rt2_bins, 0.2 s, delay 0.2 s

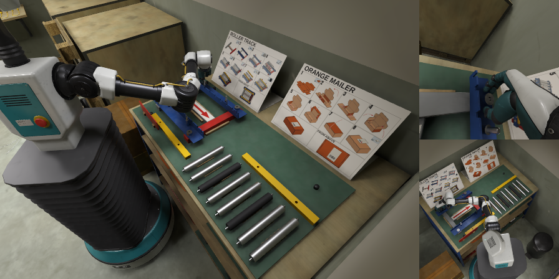R 479 -555 60, 1 1 -100, 100 6 1, 31, tips 7 25 123, 26 67 125, 7 74 125, -10 42 58, -22 41 52. Base. Camera -640 -604 757, 69 3 -73, -3 -100 -6

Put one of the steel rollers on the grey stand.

0 128 124 134 124 129 144 169 128 129 128 128 128 128 128 128 128 128 128 128 128 128 128 128 128 128
